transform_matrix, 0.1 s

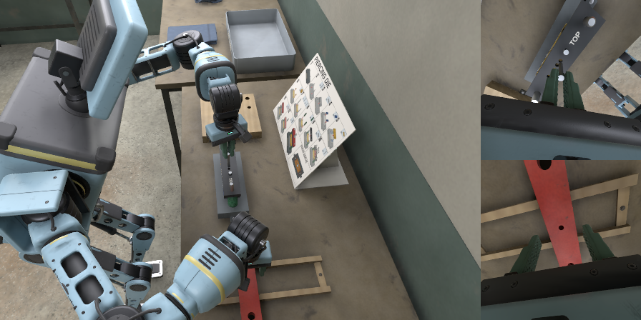R 496 -339 895, 0 0 -100, -100 0 0, 66. L 480 -2 1001, 0 1 -100, -94 -35 -1, 10. Base. Camera 446 -709 1757, 7 66 -75, 99 -11 -1
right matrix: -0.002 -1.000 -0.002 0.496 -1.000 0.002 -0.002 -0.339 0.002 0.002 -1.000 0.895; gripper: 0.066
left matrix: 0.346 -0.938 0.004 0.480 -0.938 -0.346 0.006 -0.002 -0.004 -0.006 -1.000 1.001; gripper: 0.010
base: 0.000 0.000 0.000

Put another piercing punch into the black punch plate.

right matrix: -0.003 -1.000 -0.002 0.496 -1.000 0.003 -0.002 -0.339 0.002 0.002 -1.000 0.895
left matrix: 0.347 -0.938 0.004 0.480 -0.938 -0.347 -0.001 -0.001 0.002 -0.004 -1.000 1.000; gripper: 0.000
